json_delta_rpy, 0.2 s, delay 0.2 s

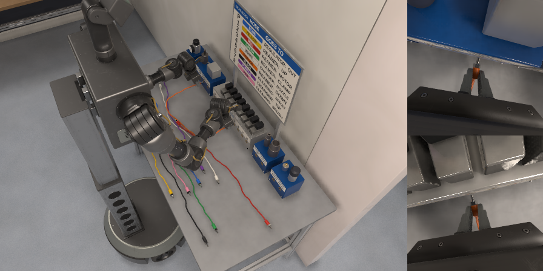R 534 -42 58, 30 2 -96, 0 -100 -2, 14. L 531 305 57, 31 0 -95, 1 -100 0, 14. Base. Camera -52 -906 1437, 26 51 -82, 89 -46 0

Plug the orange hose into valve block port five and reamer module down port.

{"right": {"position": {"x": 5.1, "y": -0.2, "z": 0.0}, "grip": 0.00}, "left": {"position": {"x": 4.6, "y": -0.3, "z": -0.1}, "grip": 0.00}}
